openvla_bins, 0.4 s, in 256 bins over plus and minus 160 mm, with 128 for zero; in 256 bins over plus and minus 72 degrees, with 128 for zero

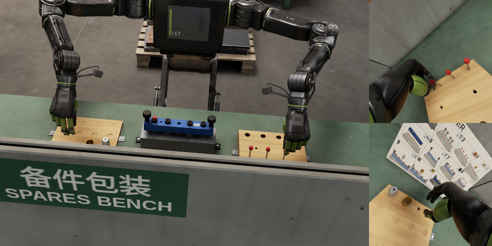R -377 14 1393, -4 73 68, -7 67 -73, 25, tips 15 27 125, 24 67 125, 6 67 125, -10 40 66, -22 39 59. L 331 86 1353, -4 74 67, 8 -67 74, 0, tips 15 -36 124, 16 -59 125, 6 -44 68, -10 -40 61, -20 -37 56. Base. Camera 1869, 4 -73 -68

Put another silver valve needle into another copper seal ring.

128 128 128 128 128 128 68 128 128 128 128 128 128 128 128 128 128 128 128 128 128 128 129 102 104 128 128 128 0 128 128 128 128 128 128 128 128 128 128 128 128 128 128 128 128 128 128
